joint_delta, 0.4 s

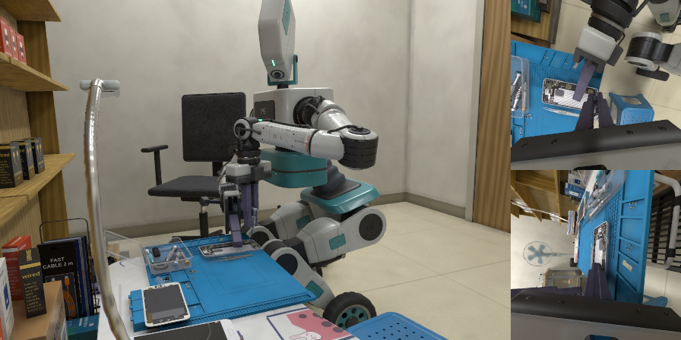R joints 34 -4 -76 82 -141 25 -97, 356 325 18, 18 92 -35, -7 -34 -94, 0. L joints 33 73 -35 135 80 -99 166, 310 305 65, 0 0 -100, -93 -38 0, 9. Torso joints 19. Camera 631 1286 373, -32 -93 -16, -94 33 -3

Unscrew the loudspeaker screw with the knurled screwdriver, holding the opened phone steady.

R500499499498501502500500 L505497501499503494501491
